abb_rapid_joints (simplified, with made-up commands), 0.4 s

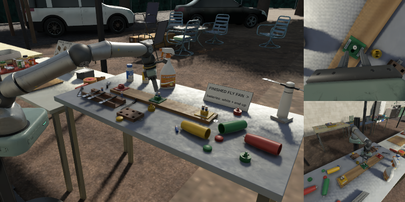R joints -8 63 49 50 -53 72 -133, 715 304 93, 24 0 -97, -2 -100 0, 33. Torso joints 500. Base. Camera 683 -922 566, 1 91 -41, 100 -1 0
MoveAbsJ [-7.7,62.5,49.2,49.8,-53.0,71.6,-132.9], v10, fine, tool0;
g_MoveTo 32.8;
Set_torso [499.9];
Set_base [0.0,0.0,0.0];

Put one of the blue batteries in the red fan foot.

MoveAbsJ [-5.9,56.0,51.8,67.1,-48.6,70.9,-116.0], v300, fine, tool0;
